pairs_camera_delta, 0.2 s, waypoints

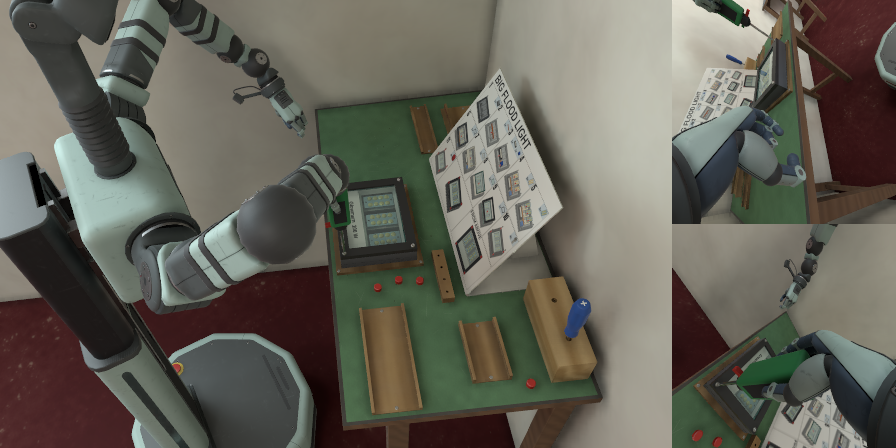R -7 -50 1152, 21 56 80, -20 -78 60, 36, tips 9 12 104, 17 60 105, 2 60 105, -11 61 102. L -104 -238 1526, 27 55 79, -59 -55 59, 20, tips 14 -17 90, 14 -62 91, 5 -37 62, -8 -34 56. Base. Camera 1869, -8 -63 -77

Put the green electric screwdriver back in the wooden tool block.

R: position x=-2 y=-9 z=-10 rotation rx=-0.1 ry=+0.2 rz=-0.2 grip=-15 thumb thumb_x=+5 thumb_y=+34 thumb_z=-10 index index_x=+0 index_y=-18 index_z=-5 middle middle_x=+1 middle_y=-12 middle_z=-4 ring ring_x=+0 ring_y=-4 ring_z=-1 | L: position x=+0 y=+0 z=+0 thumb thumb_x=+0 thumb_y=+0 thumb_z=+0 index index_x=+0 index_y=+0 index_z=+0 middle middle_x=+0 middle_y=+0 middle_z=+0 ring ring_x=+0 ring_y=+0 ring_z=+0 | base forward=+0 left=+0 turn_left=+0.0
